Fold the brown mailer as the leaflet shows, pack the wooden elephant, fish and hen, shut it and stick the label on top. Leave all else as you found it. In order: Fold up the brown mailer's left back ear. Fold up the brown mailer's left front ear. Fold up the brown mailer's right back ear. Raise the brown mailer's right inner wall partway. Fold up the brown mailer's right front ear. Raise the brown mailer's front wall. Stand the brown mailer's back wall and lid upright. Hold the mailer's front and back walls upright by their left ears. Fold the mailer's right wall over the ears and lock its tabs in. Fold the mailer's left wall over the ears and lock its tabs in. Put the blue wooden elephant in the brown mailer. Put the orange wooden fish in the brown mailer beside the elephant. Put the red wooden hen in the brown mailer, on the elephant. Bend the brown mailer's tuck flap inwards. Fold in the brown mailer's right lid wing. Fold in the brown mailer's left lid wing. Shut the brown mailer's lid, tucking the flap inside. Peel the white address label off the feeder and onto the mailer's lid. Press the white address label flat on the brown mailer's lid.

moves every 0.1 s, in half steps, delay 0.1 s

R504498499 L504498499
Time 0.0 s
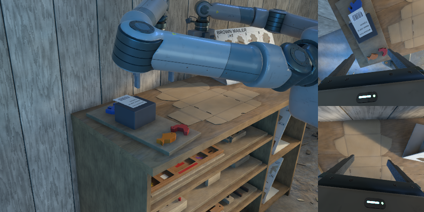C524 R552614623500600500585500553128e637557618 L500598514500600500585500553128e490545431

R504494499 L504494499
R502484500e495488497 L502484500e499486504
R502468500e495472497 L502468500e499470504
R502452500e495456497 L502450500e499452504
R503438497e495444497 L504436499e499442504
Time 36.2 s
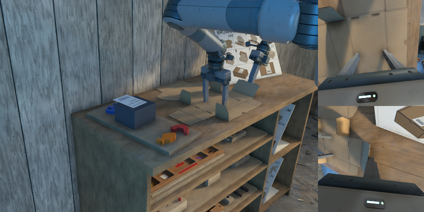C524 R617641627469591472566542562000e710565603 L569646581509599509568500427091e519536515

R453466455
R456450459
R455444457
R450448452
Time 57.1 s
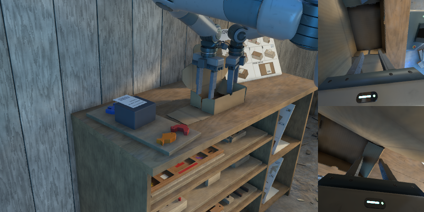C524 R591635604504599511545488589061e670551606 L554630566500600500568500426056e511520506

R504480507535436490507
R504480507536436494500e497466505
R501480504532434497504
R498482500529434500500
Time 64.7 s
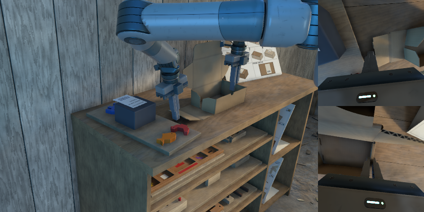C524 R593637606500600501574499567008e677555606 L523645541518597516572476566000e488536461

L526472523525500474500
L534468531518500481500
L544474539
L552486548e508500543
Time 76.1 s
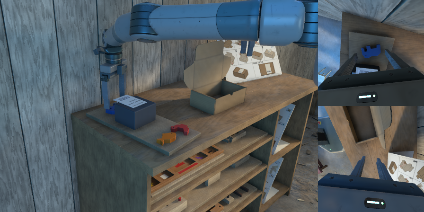C524 R606597618500600500470500595044e692531610 L459635554500600500542500591108e495540481

hold
hold
L502504500500500502491
L500514500502500502489
L500530500
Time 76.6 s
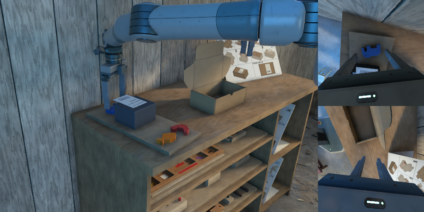C524 R606597618500600500470500595044e692531610 L459636554500600500542500591097e495540481

L500542500
L500534500500500500500
hold
hold
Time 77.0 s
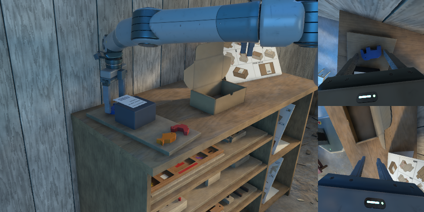C524 R606597618500600500470500595044e692531610 L459641554500600500542500591097e496544482

hold
L503498497
L503498497500500500460
L502498498500500500460
L502498498500500500460
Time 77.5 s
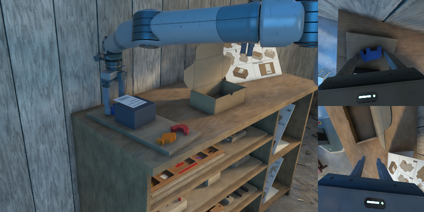C524 R606597618500600500470500595044e692531610 L459642554500600500542500591078e496545482

L503498497500500500490
L503498497500500500490
L503498497500500500490
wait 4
L497454503
L492408508
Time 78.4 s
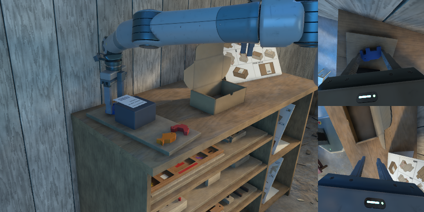C524 R606597618500600500470500595044e692531610 L459642554500600500542500591078e496545482

L492370508e494430499
L497356503
L502352500
L509356496
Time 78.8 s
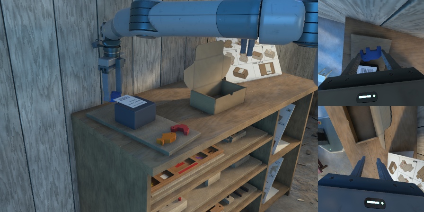C524 R606597618500600500470500595044e692531610 L458626555500600501542500591078e495535480

L537378490498504500500
L570406484500508500500e486436458
L603448476500512500500
L625480472500516498500
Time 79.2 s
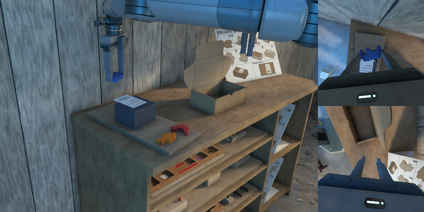C524 R606597618500600500470500595044e692531610 L462606555499600500544500590078e492523475

L638504468498516498500
L643514469500518498500
L645518469500518498500
L645520469500518498500e497496486
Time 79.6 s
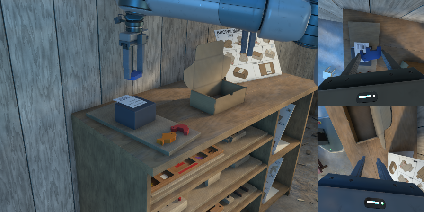C524 R606597618500600500470500595044e692531610 L485605550499600500552500585078e489519465

L647520469500518498500
L647520469500518498500
L646520473500518498500
L645520481499518496500
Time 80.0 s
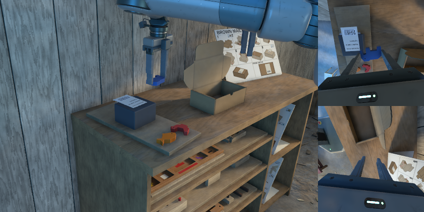C524 R606597618500600500470500595044e692531610 L505607546499600501560500580078e489518464

L641518507500514498500e519506563
L633518535500512498500e532504593
L623514564500510498500
L615514582
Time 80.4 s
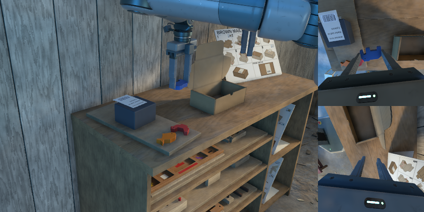C524 R606597618500600500470500595044e692531610 L527610546499600501566500575078e491519472

L609512592500506500500
L606514597500506500500e570518626
L607512599502506500500e577514622
L607512599502506500500
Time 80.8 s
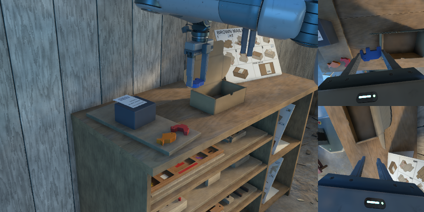C524 R606597618500600500470500595044e692531610 L546613562500600499569501572078e504521496

L606512597
L606512597502506500500
L604512597e599522602
L602514598502506500500
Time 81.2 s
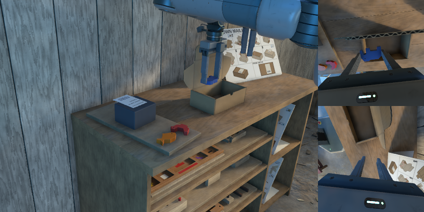C524 R607597618499600500470500595044e692531610 L561615576500600499571501570078e514523510

L593530592
L577544579502504500500
L549538554
L525522527
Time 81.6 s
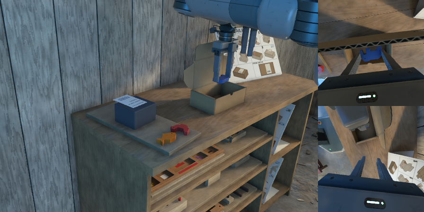C524 R607597618499600500470500595044e692531610 L577620591500600499573501568078e530528524

hold
hold
hold
hold
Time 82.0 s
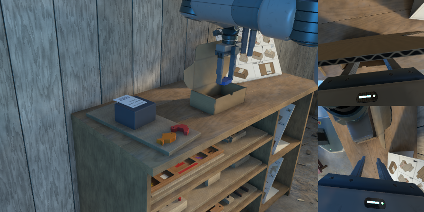C524 R606597618499600500470500595044e692531610 L580623595500600500573500568078e534531527

hold
L500498498
R499498496
R497498495
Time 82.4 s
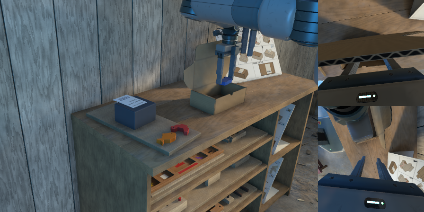C524 R607597618499600500470500595044e692531610 L580623595500600500573500568078e534531527

hold
hold
hold
hold
L499524496
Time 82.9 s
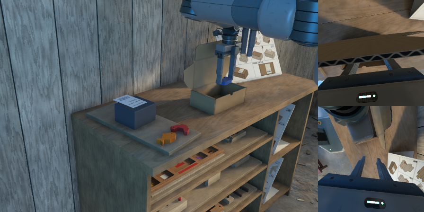C524 R606597618499600500470500595044e692531610 L580623595500600500573500568078e534531527

L499552496
L497574497502502500500
L497582497e513552505
L497582497
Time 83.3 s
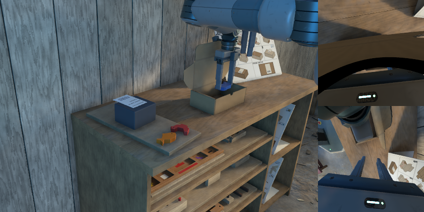C524 R606597618499600500470500595044e692531610 L580631595500600500574500568078e535536527

L499580496
L500562498
L499544496500502502500
L500522498
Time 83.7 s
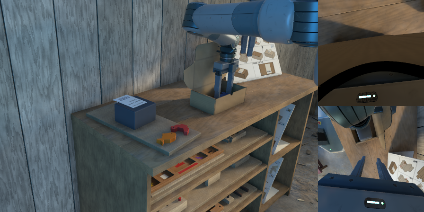C524 R606597618499600500470500595044e692531610 L580643595500600500574500567078e537543527

L499510496500500500510
L501502496500500500500
hold
L500498498
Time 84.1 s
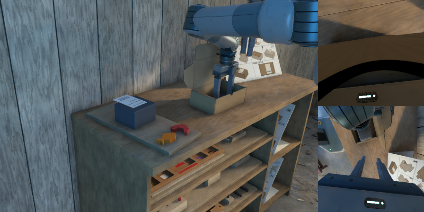C524 R606597618499600500470500595044e692531610 L579646595500600500574500567088e538545527

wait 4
L497498497
hold
hold
L499450496
L499402496e483442498
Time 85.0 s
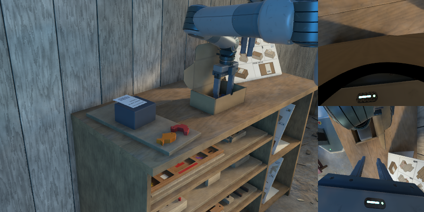C524 R606597618499600500470500595044e692531610 L579645595500600500574500567088e537545527

L499362496e479414497
L495356489500498500500e475410491
L479374464500490500500e455420475
L458406434500480500497e434434454
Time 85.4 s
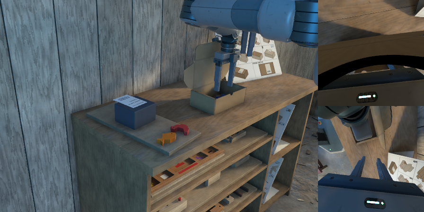C524 R606597618499600500470500595044e692531610 L579628595500600501574500567088e534534527

L437444406500470498500e413456432
L425474386500464498497e403468416
L418494375498460498500
L415502370498458498500
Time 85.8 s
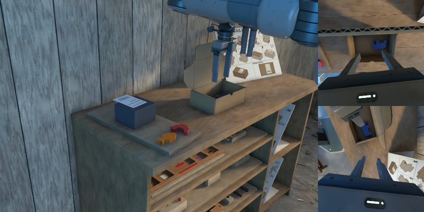C524 R606597618499600500470500595044e692531610 L569616580500600501562499578083e517523513

L416506367498458498500
L416506367498458500497
L417506369498458500500e420496383
L415506370498458500500e427496379
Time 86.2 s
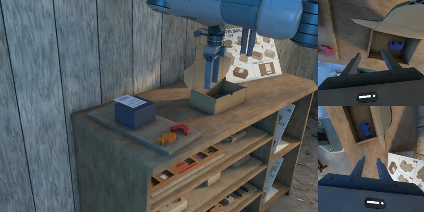C524 R606597618499600500470500595044e692531610 L557617562500600501545499589080e505523499

L415508370498458498500e431498370
L417508369498458498497e439502366
L417506369498458500500e446504361
L417506371500458500500e452506353
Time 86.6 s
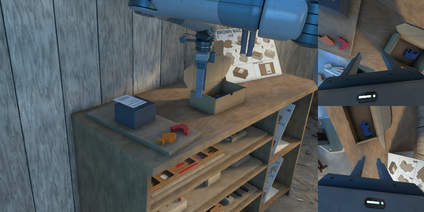C524 R606597618499600500470500595044e692531610 L543618542500600501523499597077e494522478

L419506371500458500500e461510349
L417506371500458500497e471508347
R502498498 L419506371498458500500
L417506371498458500500
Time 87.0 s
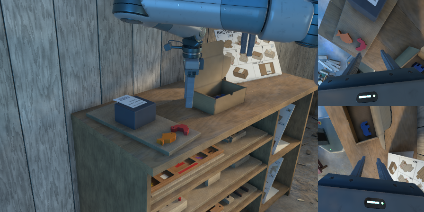C524 R606597618499600500470500595044e692531610 L530620521500600501500499600074e486523453

L420514373498458500500
L426528382498460500500
L445566410498470500500
L467594446e503534469
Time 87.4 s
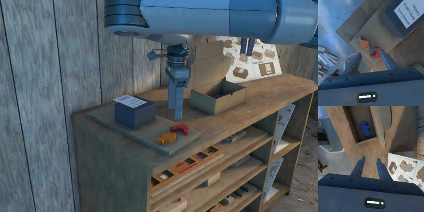C524 R606597617499600500470500595044e691531610 L516622501500600501477499597074e485526427

L486584474
hold
hold
hold
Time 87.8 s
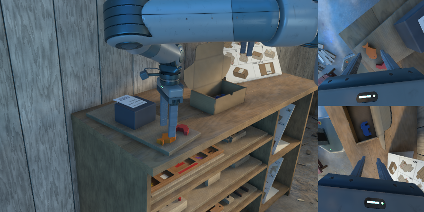C524 R606597618500600500470500595044e691531610 L512635495500600500470500595074e486530423

hold
L502498500
hold
hold
